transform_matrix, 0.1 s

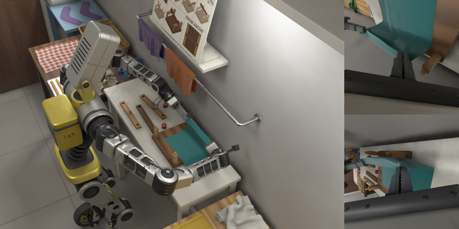R 503 -326 115, 32 71 -63, 30 -71 -64, 2. L 494 -87 123, 30 -71 -64, 32 70 -64, 2. Base. Camera -246 -1232 1485, 36 61 -70, 87 -49 1
right matrix: 0.899 0.299 0.319 0.503 -0.014 -0.709 0.705 -0.326 0.437 -0.639 -0.633 0.115; gripper: 0.002
left matrix: -0.898 0.317 0.304 0.494 0.008 0.704 -0.710 -0.087 -0.440 -0.635 -0.635 0.123; gripper: 0.002
base: 0.000 0.000 0.000

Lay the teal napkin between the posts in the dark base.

right matrix: 0.926 0.256 0.276 0.489 -0.013 -0.711 0.703 -0.327 0.376 -0.655 -0.655 0.109; gripper: 0.000
left matrix: -0.928 0.269 0.256 0.479 0.008 0.704 -0.710 -0.088 -0.371 -0.657 -0.656 0.118; gripper: 0.000
